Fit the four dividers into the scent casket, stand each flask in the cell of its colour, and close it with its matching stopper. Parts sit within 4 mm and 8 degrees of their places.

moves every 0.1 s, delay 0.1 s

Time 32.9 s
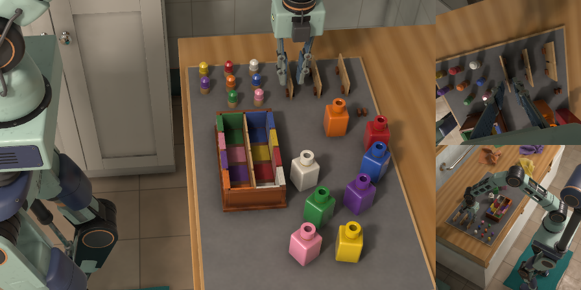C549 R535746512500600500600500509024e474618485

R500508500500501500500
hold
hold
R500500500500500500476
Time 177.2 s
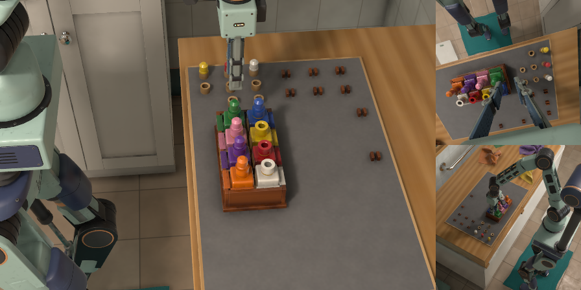C549 R505723491499600499491500600033e450594458

R497524547
R497523546
R497522542
R497519536
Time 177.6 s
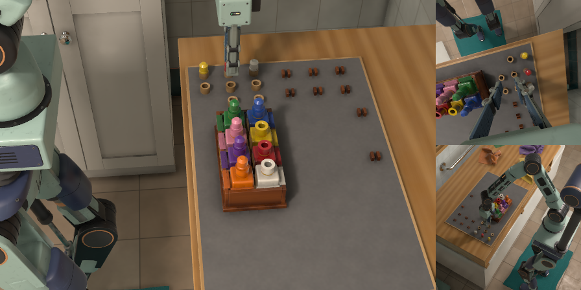C549 R504733509499600499491501600033e461601469

R498514529
R499509519
R499506511
R500503505
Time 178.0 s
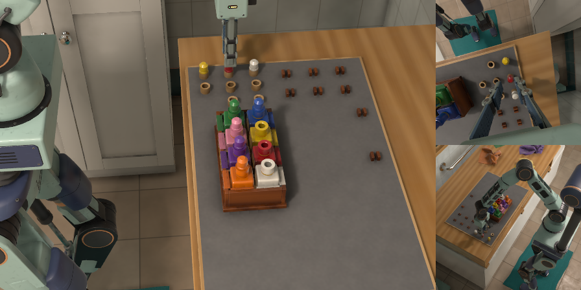C549 R503741525499600499491501600033e466606478

hold
hold
hold
hold
R500506500
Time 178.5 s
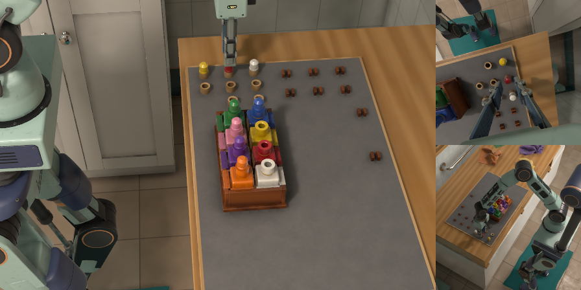C549 R503741526499600500491500600033e466607479

R500512499
R500514499
R500513500
R500510501
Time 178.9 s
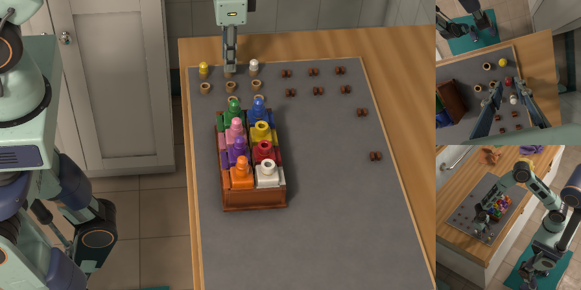C549 R503746526499600500491500600033e468609480

R500506500
hold
hold
R500500500500500500477
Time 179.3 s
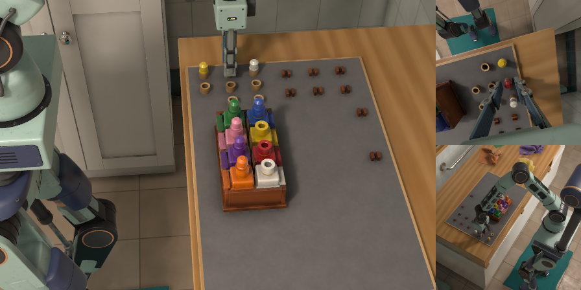C549 R503748526499600500491500600033e469611481

hold
hold
hold
hold
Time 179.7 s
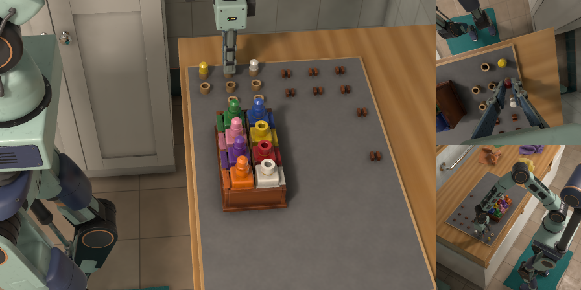C549 R503748526499600500491500600017e469611481

hold
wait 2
R500490500e498496493
R500479499
R502468492
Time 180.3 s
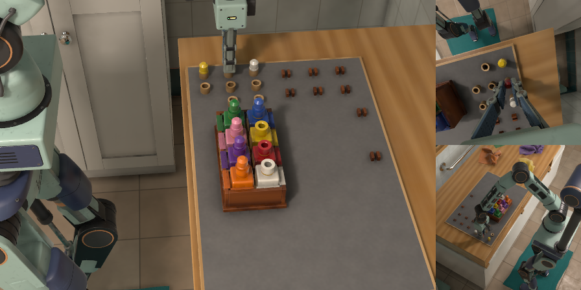C549 R503748526499600500491500600017e469610480

R504462484
R506463473
R507468464
R509475458
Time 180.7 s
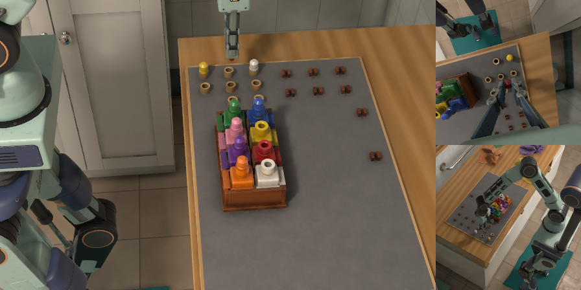C549 R504733521500600500491500600017e461601472

R510480456
R511483454
R511485453
R511486452
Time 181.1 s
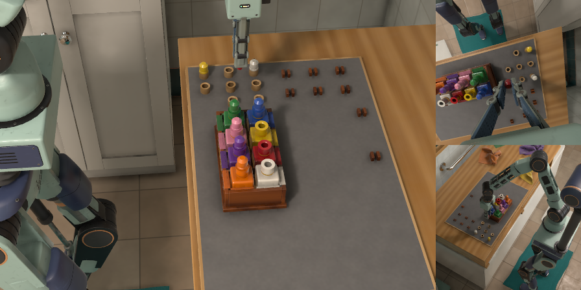C549 R508723503500600501491499600017e453595461

R511487453
R511487453e491496481
R511488452
R511491453
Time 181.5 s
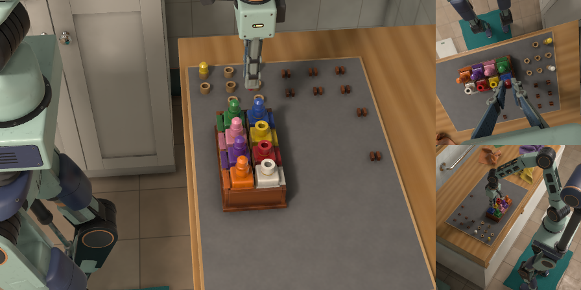C549 R513716479499600501491499600017e448593452

R510495457
R509502464
R507508472
R504510485
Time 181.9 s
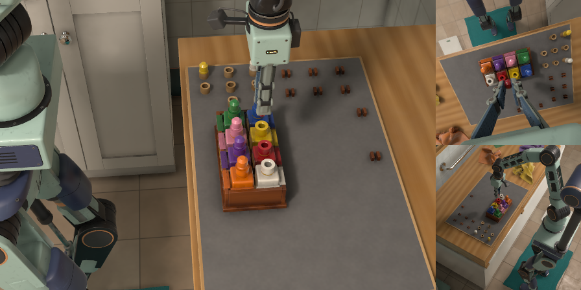C549 R518713460499600501491499600017e447593446

R501509495
R500506499
hold
hold
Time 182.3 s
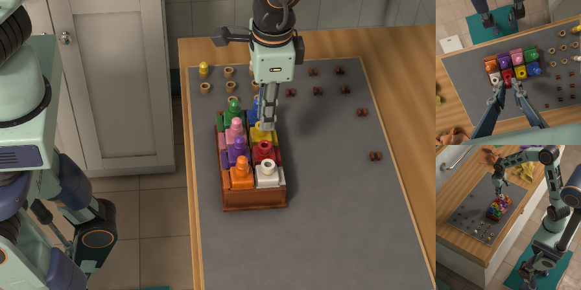C549 R519717456499600500491500600017e449594444

hold
hold
R500507500
R501514500
R501518500
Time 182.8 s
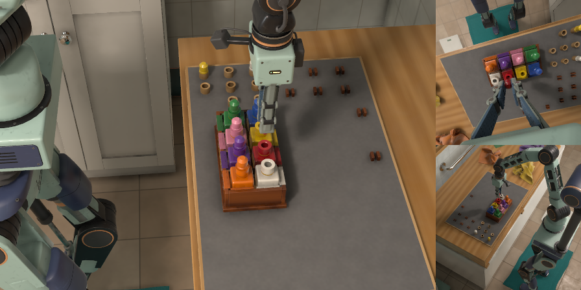C549 R519719456499600500491500600017e450595444

R500518500
R500514500
R500510500
R500509500
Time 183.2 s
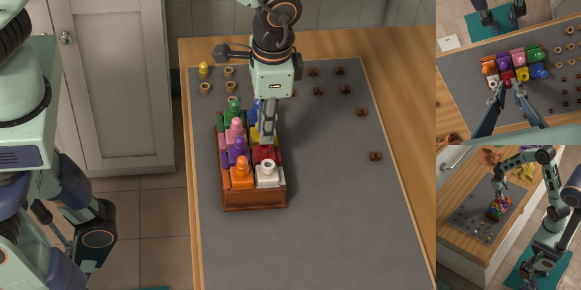C549 R519726456499600500491500600017e454598443

R499511500
R498513500
R498515500
R497515500
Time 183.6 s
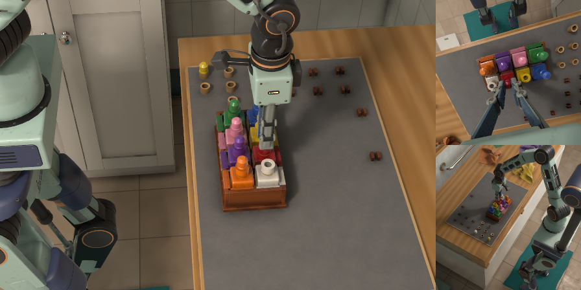C549 R519730456500600500491500600017e456599443

R497514500
R497514500
hold
R497513500
hold
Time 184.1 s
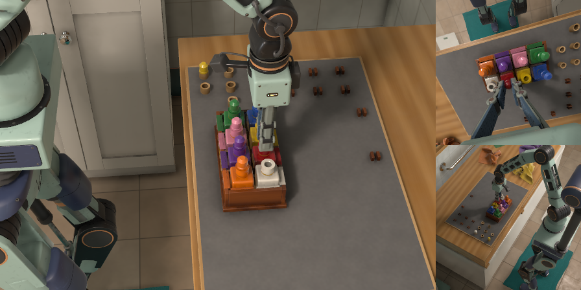C549 R519731456501600500491500600017e457599443

R497512500
R499507500
R500503500
R500501500
R500501500500500501512
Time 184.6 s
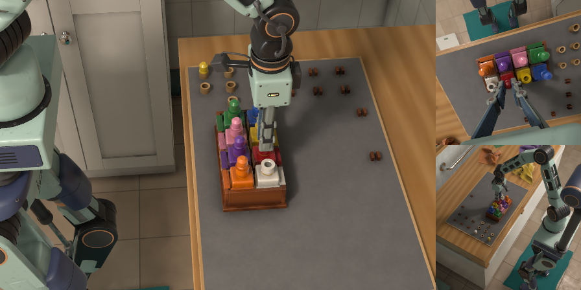C549 R519731456500600500491500600017e457599443

hold
hold
hold
R500497500
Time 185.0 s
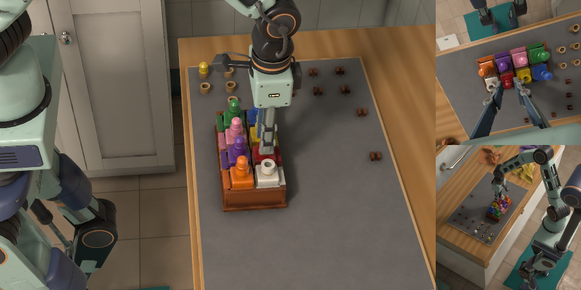C549 R519731456499600500491500600029e457600443

R500489500
R500479501e487492499
R500468506e482488502
R499462513500500500504e480487508
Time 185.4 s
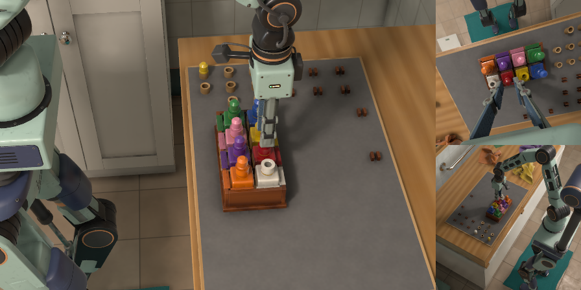C549 R519726456499600500491500600029e454598443

R499470525e486490512
R499484535e496496513
R499500543
R498512548
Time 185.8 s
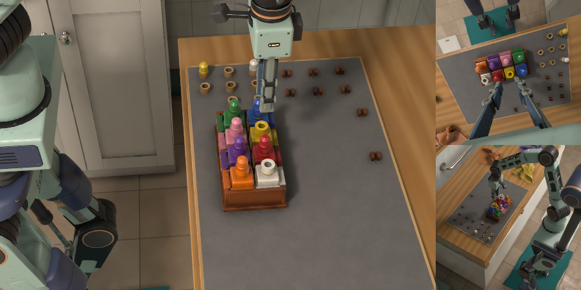C549 R519713469500600500491500600033e448594448

R498519549
R499522548
R498524547
R498524547
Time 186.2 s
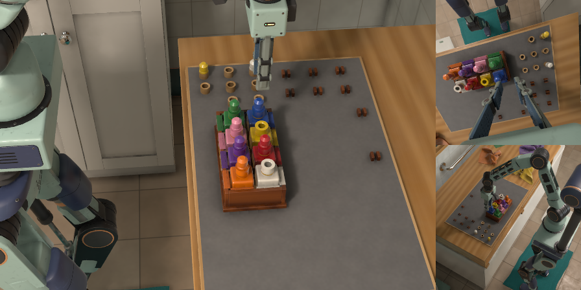C549 R518722490499600499491501600033e456597456

R498525548
R499524547
R498523545
R498522543e516518524
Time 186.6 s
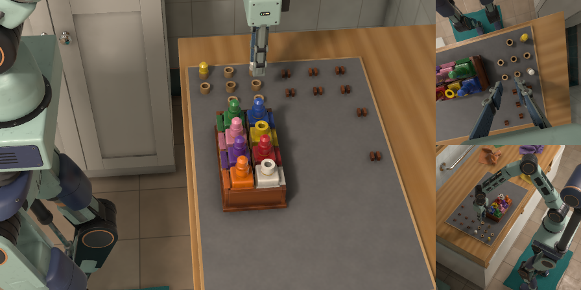C549 R517733511499600499491501600033e465604467

R499518536e513516519
R499514529
R499510520
R499506512
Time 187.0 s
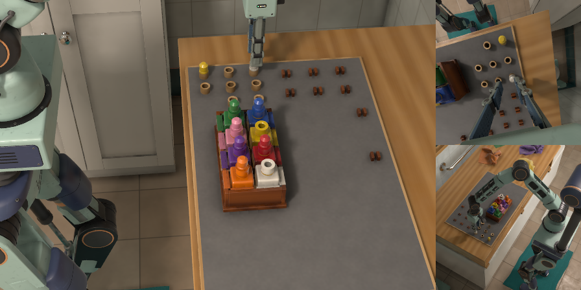C549 R517740525499600499491501600033e471612476

hold
hold
R500500500
hold
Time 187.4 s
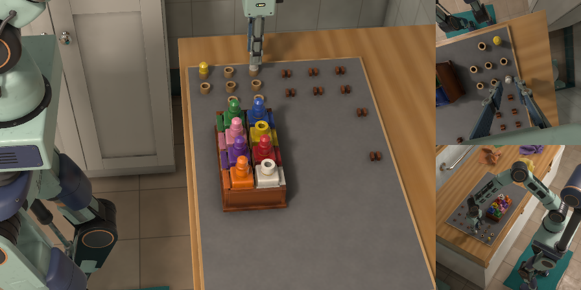C549 R516741527499600500491500600033e472613478

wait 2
R500506500
R500512500
R501515500
R501514500
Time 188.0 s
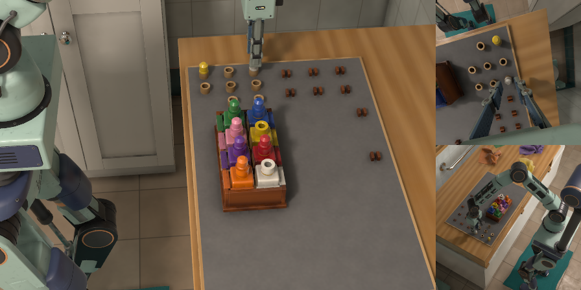C549 R516744527499600500491500600033e473614479

R500510500
R499506500
hold
hold
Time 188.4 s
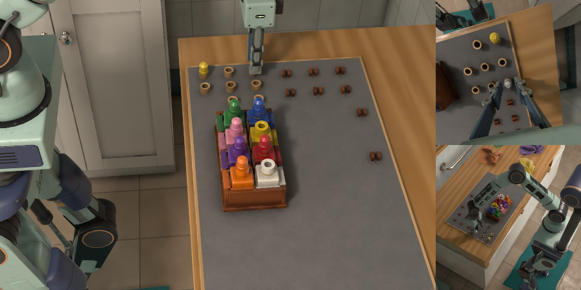C549 R516748527499600500491500600033e475617480

R501500500500500500477
hold
hold
hold
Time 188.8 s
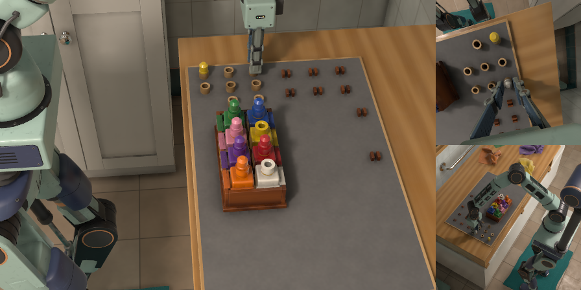C549 R517749527499600500491500600021e475617480

hold
hold
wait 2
R500490500
R500478499
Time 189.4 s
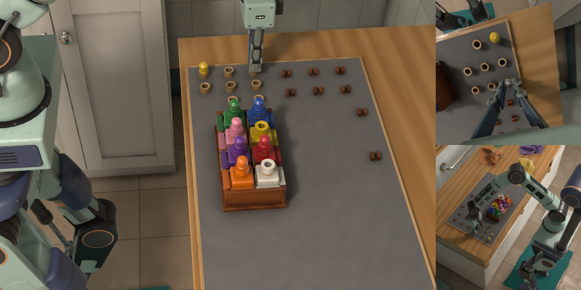C549 R517749527499600500491500600017e475617480

R500465493
R500459486
R501459476
R501464467
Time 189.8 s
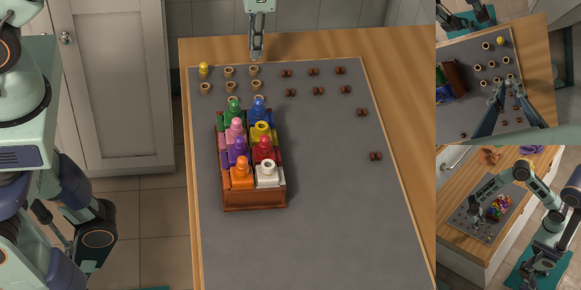C549 R517735524500600500491500600017e469609476

R502473459
R502480454
R502485452e485487473
R503487450e486489474
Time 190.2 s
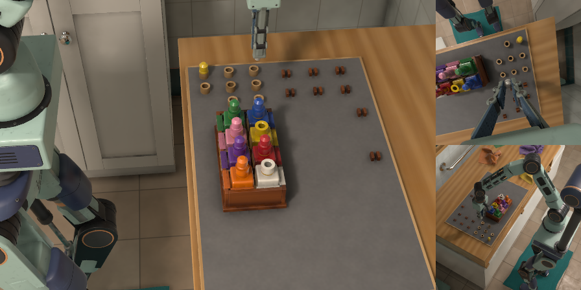C549 R517722507500600500491500600017e460600465

R503490450e486491478
R503491449e486492480
R503490450e486493481
R502490451
